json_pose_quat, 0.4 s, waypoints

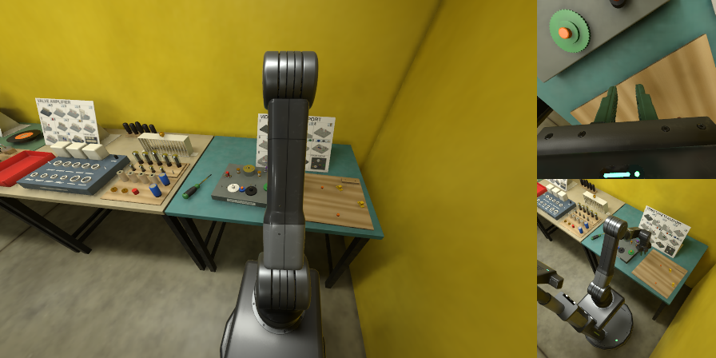R 549 -8 933, 0 0 -100, 88 -47 0, 25. Base. Head 8 43. Camera -86 12 1527, 72 10 -69, 14 -99 0
{"arm": {"position": [0.549, -0.008, 0.933], "rotation": [0.002, -0.859, -0.513, 0.000], "gripper": 0.025}, "base": [0.000, 0.000, 0.000], "head": [0.141, 0.759]}

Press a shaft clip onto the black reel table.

{"arm": {"position": [0.589, -0.167, 0.922], "rotation": [-0.001, -0.859, -0.512, 0.000]}}
